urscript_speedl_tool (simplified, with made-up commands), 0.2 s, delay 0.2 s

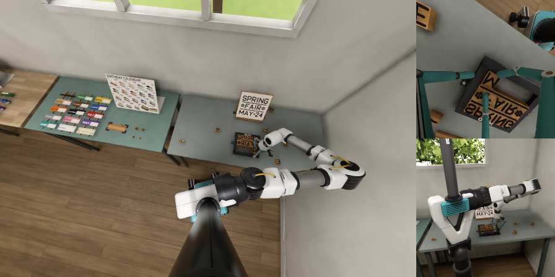R 389 1091 313, -2 100 1, -98 -2 18, 56, tips 0 -34 177, 30 17 178, -30 17 177. Base. Camera 1123, -1 93 36, 100 1 0

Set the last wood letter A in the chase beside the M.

speedl(in_tool([-0.106, 0.173, -0.001, 0.00, -0.01, -0.88]), a=5)
rq_move(172)
set_thumb([0.000, 0.000, 0.000])
set_index([0.000, 0.000, 0.000])
set_middle([0.000, 0.000, 0.000])
set_base([0.000, 0.000, 0.00])
